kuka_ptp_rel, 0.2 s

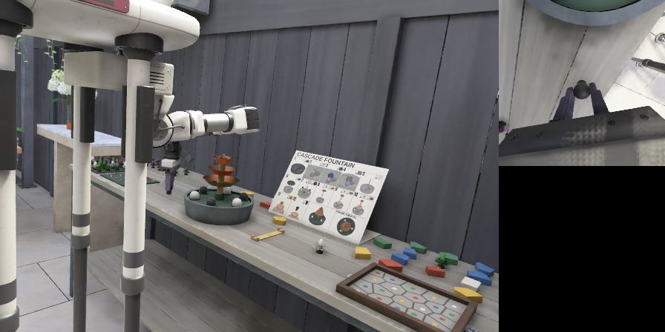R joints 11 97 -103 117 -90 74 158, 537 314 70, 0 1 -100, -78 -62 0, 28. Torso joints 690. Base. Camera -301 -890 446, 73 66 -17, 68 -72 11

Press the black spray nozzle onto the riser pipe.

PTP_REL {A1 2.12, A2 3.47, A3 4.98, A4 1.20, A5 5.02, A6 2.70, A7 -1.60}
GRIP(0.0)
